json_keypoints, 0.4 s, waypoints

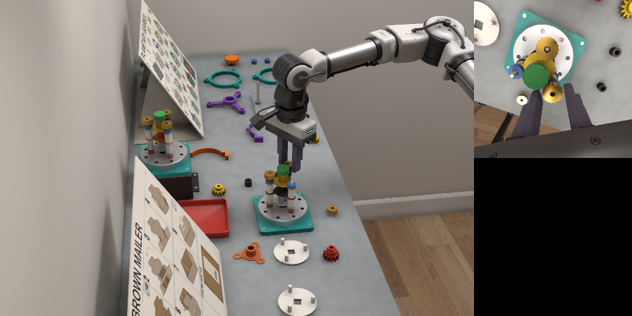R 654 -256 926, 0 0 -100, 59 -81 0, 29. Base. Camera 900 930 1740, -9 -83 -55, -99 12 -3
{"arm": {"points": [653.8, -256.4, 1046.4, 639.8, -236.2, 926.4, 668.8, -276.2, 926.5]}, "base": [0.0, 0.0, 0.000]}

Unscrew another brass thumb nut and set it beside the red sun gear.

{"arm": {"points": [653.7, -254.8, 1046.1, 648.4, -238.8, 926.0, 659.1, -271.5, 926.1]}, "base": [-0.1, 0.0, 0.000]}
